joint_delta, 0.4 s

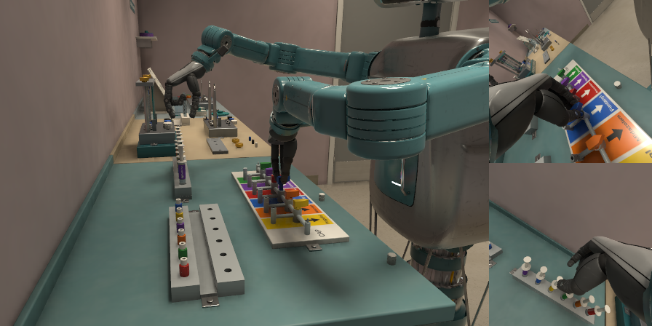R joints 108 45 -86 87 81 -63 45, 632 -195 194, -2 24 -97, 100 10 0, 21, tips 15 22 124, 15 72 125, 6 44 74. L joints 93 32 -88 117 84 -54 0, 401 -5 72, 0 0 -100, -10 100 0, 6, tips 16 -36 124, 23 -58 126, 6 -56 126. Torso joints 250. Base. Camera 573 833 335, -10 -96 -26, -99 10 0

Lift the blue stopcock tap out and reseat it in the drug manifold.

R500500500500500500500501t500500500i500500500m500500500 L510504510505514490501494t502482493i498512496m499509494 B500500500
